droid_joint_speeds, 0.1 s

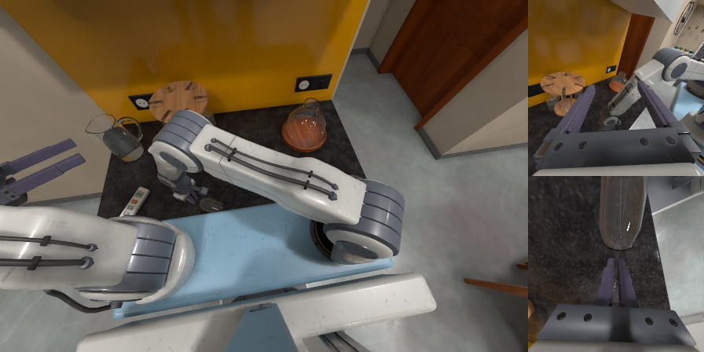R joints -57 79 75 0 23 -5, 551 236 830, 3 5 -100, -88 48 0, 7. L joints 79 25 127 49 99 40, 492 324 1293, 60 -79 -16, -72 -61 32, 80. Torso joints 890. Camera 222 -10 1611, 45 -7 -89, -16 -99 0

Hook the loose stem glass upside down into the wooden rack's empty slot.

[0.00, -0.32, 0.27, 0.00, 0.05, 0.00, 1.00, 0.00, 0.00, 0.00, 0.00, 0.00, 0.00, 0.00, 0.000]
